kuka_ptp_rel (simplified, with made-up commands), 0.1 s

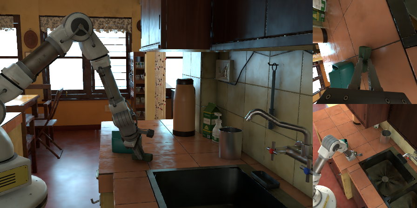R joints 27 42 1 117 -67 -27 -60, 551 -145 199, 63 17 -76, -73 -20 -65, 13. Torso joints 325. Camera -388 -891 599, 81 57 -15, 58 -81 0

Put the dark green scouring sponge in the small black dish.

PTP_REL {A1 1.61, A2 -1.85, A3 0.48, A4 -0.17, A5 -3.60, A6 0.51, A7 4.35}
GRIP(12.5)
